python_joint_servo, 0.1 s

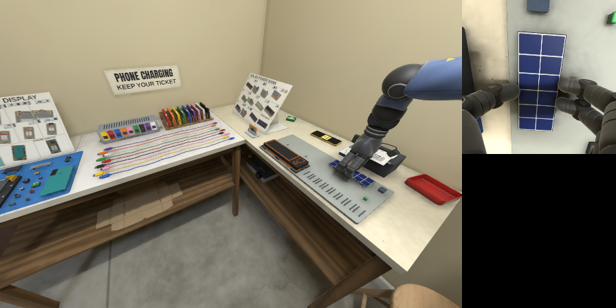R joints 123 37 -124 104 -71 22 11, 769 -250 23, 0 0 -100, -79 61 0, 52, tips 0 -39 163, 15 36 162, -15 35 161. Torso joints 446. Camera 136 28 476, 74 31 -60, 38 -92 -1
arm.servo_j([2.152, 0.647, -2.167, 1.817, -1.247, 0.379, 0.186])
arm.gripper.move(0.052)
arm.move_thumb(0.000, -0.039, 0.163)
arm.move_index(0.015, 0.036, 0.162)
arm.move_middle(-0.015, 0.035, 0.161)
torso.move(0.446)

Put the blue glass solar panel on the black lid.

arm.servo_j([2.152, 0.647, -2.168, 1.816, -1.247, 0.380, 0.185])
arm.gripper.move(0.037)
arm.move_thumb(0.000, -0.035, 0.162)
arm.move_index(0.015, 0.034, 0.163)
arm.move_middle(-0.015, 0.034, 0.164)
